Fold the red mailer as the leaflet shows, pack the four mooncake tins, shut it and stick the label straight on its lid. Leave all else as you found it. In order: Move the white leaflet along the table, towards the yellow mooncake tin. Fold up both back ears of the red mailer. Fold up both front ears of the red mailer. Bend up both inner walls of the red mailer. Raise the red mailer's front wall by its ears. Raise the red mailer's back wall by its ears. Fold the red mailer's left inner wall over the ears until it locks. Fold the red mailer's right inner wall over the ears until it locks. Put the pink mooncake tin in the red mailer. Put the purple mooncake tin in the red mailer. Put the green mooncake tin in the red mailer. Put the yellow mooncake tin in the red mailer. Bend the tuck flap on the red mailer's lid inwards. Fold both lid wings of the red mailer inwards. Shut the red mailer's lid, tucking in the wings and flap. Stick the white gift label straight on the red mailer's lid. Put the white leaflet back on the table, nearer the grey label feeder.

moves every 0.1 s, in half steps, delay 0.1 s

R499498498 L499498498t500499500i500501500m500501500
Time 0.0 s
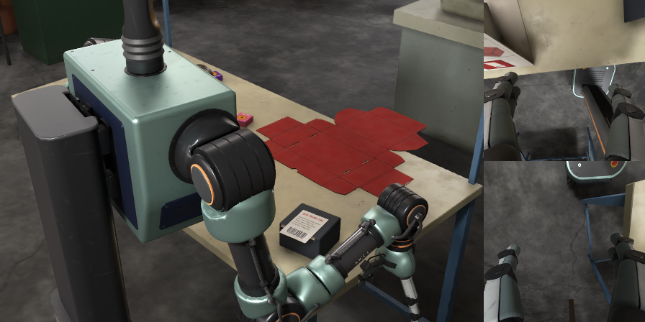C532 R573731484500600500448500585126t500425646i512574647m488574647e509699444 L473712587500600500553500415126t500575645i512426647m488426647e395668589

L509496498492510499500t500491500i500509500m500509500
L523494499478526495500t500488500i500512500m500512500
L533490502470536492500t500489500i500511500m500511500
L537486503470538489500t500492500i500511500m500511500
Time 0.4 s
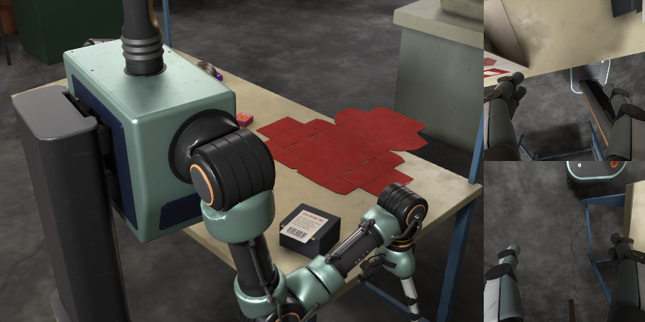C532 R573731484500600500448500585126t500425646i512574647m488574647e509699445 L477711587501599489541489410112t500565646i512436647m488436647e397669590

L540480501469538484500t500494500i500511500m500511500
L539474496471536480500t500494500i500511500m500511500
L539468496471536477500t500494500i500511500m500511500
L538464499473534473500t500493500i500511500m500511500
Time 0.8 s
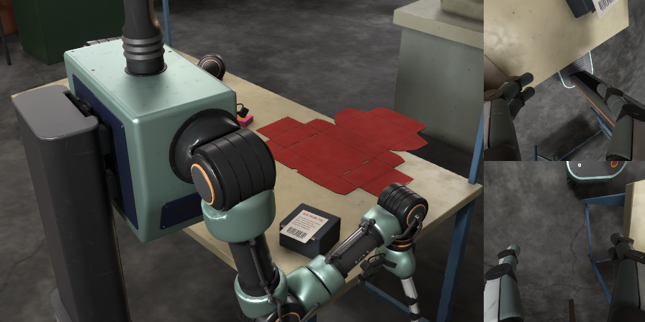C532 R573731484500600500448500585126t500425646i512574647m488574647e509699445 L484708587506595468516468407093t500558646i512448647m488448647e405671592

L537462500474532472500t500492500i500511500m500511500
L537458500474532469500t500492500i500511500m500511500
L538454499476532465500t500491500i500512500m500512500
L536452499479528465500t500491500i500505500m500505500
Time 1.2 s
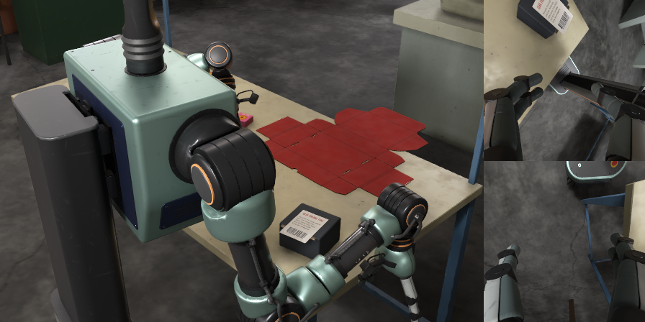C532 R573731484500600500448500585126t500425646i512574647m488574647e509699445 L494698587515582445480448417068t500548646i512462647m488462647e413672595

L534448500479528463500t500491500i500505500m500505500
L531446503479526463500t500489500
L529442504481524461500t500497499i500504499m500504499
L529442504482524460500t500488497i500512497m500512497
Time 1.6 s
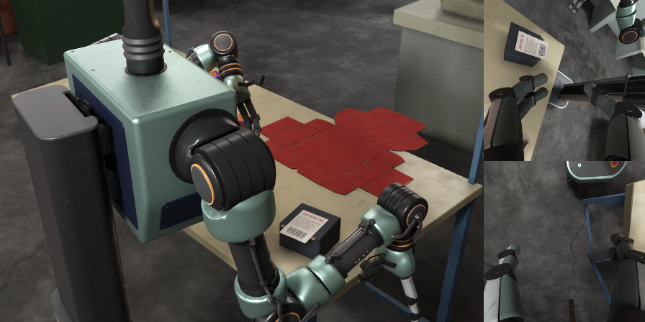C532 R573731484500600500448500585126t500425646i512574647m488574647e509699445 L502686587522566428449445434051t500536646i512468647m488468647e420673596

L520458502487516469500t500496499i500503499m500503499
L507480499494506487500t500488498i500507499m500507499
Lt500501501i500495501m500495501
L497498497500500500500t500503501
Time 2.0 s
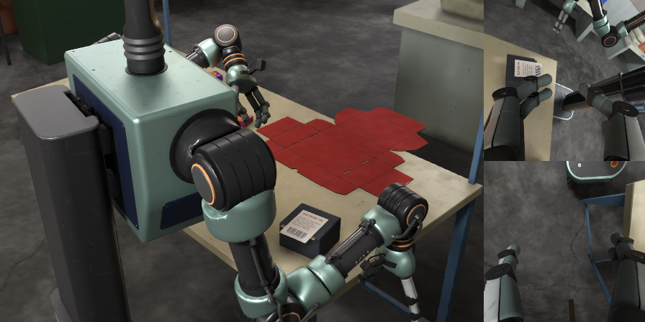C532 R573731484500600500448500585126t500425646i512574647m488574647e509699445 L506679588526556421434451443034t500527644i512475645m488475645e425672598

hold
B500503500
R500500497 B500510500
B501519500
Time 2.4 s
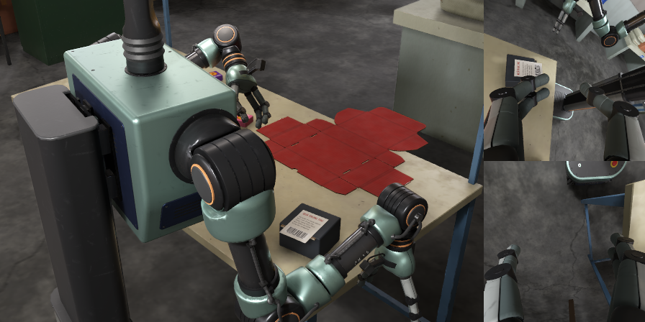C532 R573731484500600500448500585126t500425646i512574647m488574647e509699445 L506679588526556421434451443044t500531645i512470646m488470646e425672598

B501529499
B501538499
B501546499
B502553499
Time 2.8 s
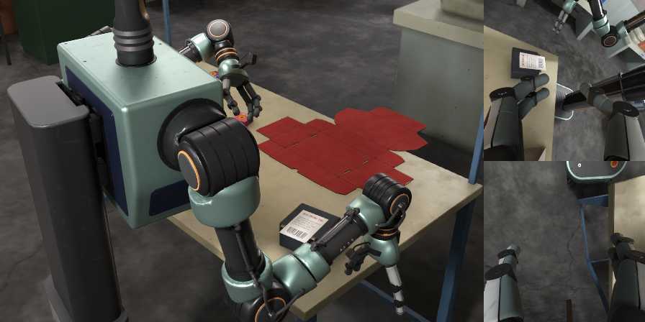C532 R566731496499600500448499585126t500425646i512574647m488574647e503699454 L499679600526556421434451443044t500531645i512470646m488470646e419672608

B502558499
B502562499
B502566499
L499498498 B502569499
